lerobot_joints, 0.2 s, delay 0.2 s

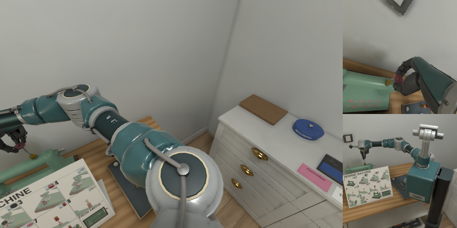R joints 86 35 -90 63 50 -88 92, 704 -302 291, -1 -2 -100, 47 -88 1, 25, tips 16 26 124, 24 65 125, 6 67 125, -10 43 56, -22 42 51. Torso joints 789. Base. Head -80 43. Camera 69 -86 755, 12 -72 -68, -99 -17 0
{"j1.pos": 85.8, "j2.pos": 34.9, "j3.pos": -89.8, "j4.pos": 63.1, "j5.pos": 50.0, "j6.pos": -88.4, "j7.pos": 91.7, "grip.pos": 26, "thumb_x.pos": 16.2, "thumb_y.pos": 26.2, "thumb_z.pos": 124.4, "index_x.pos": 23.5, "index_y.pos": 64.6, "index_z.pos": 124.7, "middle_x.pos": 6.1, "middle_y.pos": 67.1, "middle_z.pos": 125.4, "ring_x.pos": -10.2, "ring_y.pos": 42.6, "ring_z.pos": 56.0, "little_x.pos": -22.1, "little_y.pos": 41.9, "little_z.pos": 51.3, "t1.pos": 788.5, "forward.pos": 0.0, "left.pos": 0.0, "turn_left.pos": 0.0, "pan.pos": -80.1, "tilt.pos": 42.7}

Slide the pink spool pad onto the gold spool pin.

{"j1.pos": 85.6, "j2.pos": 33.3, "j3.pos": -90.2, "j4.pos": 60.5, "j5.pos": 50.2, "j6.pos": -89.2, "j7.pos": 89.7, "grip.pos": 10, "thumb_x.pos": 16.7, "thumb_y.pos": 36.7, "thumb_z.pos": 122.2, "index_x.pos": 22.8, "index_y.pos": 60.8, "index_z.pos": 123.7, "middle_x.pos": 6.8, "middle_y.pos": 60.4, "middle_z.pos": 123.3, "ring_x.pos": -10.4, "ring_y.pos": 42.8, "ring_z.pos": 55.9, "little_x.pos": -21.5, "little_y.pos": 41.5, "little_z.pos": 51.8, "t1.pos": 788.5, "forward.pos": 0.0, "left.pos": 0.0, "turn_left.pos": 0.0, "pan.pos": -80.1, "tilt.pos": 42.7}
